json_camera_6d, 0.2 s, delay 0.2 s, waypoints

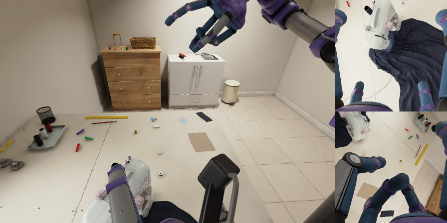R 90 -214 526, -65 67 35, -3 -49 87, 35, tips 0 -27 179, 109 0 179, 0 27 179, 22 0 132. L -25 186 214, -20 31 93, 88 -37 31, 195, tips 0 110 179, 110 0 179, 0 -110 179, -110 0 179. Camera 675, 1 -84 -54
{"right": {"position": [0.090, -0.214, 0.526], "rotation": [-0.756, -0.561, -0.337, -0.026, -0.489, 0.872], "gripper": 0.035, "thumb": [0.000, -0.027, 0.179], "index": [0.109, 0.000, 0.179], "middle": [0.000, 0.027, 0.179], "ring": [0.022, 0.000, 0.132]}, "left": {"position": [-0.025, 0.186, 0.214], "rotation": [-0.438, -0.877, 0.198, 0.876, -0.367, 0.313], "gripper": 0.195, "thumb": [0.000, 0.110, 0.179], "index": [0.110, 0.000, 0.179], "middle": [0.000, -0.110, 0.179], "ring": [-0.110, 0.000, 0.179]}}

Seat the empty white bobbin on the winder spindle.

{"right": {"position": [0.024, -0.158, 0.552], "rotation": [-0.741, -0.538, -0.402, -0.133, -0.470, 0.873], "gripper": 0.035, "thumb": [0.000, -0.028, 0.179], "index": [0.109, 0.000, 0.179], "middle": [0.000, 0.027, 0.179], "ring": [0.026, 0.000, 0.116]}, "left": {"position": [-0.025, 0.186, 0.215], "rotation": [-0.439, -0.877, 0.197, 0.876, -0.368, 0.312], "gripper": 0.195, "thumb": [0.000, 0.110, 0.179], "index": [0.110, 0.000, 0.179], "middle": [0.000, -0.110, 0.179], "ring": [-0.110, 0.000, 0.179]}}
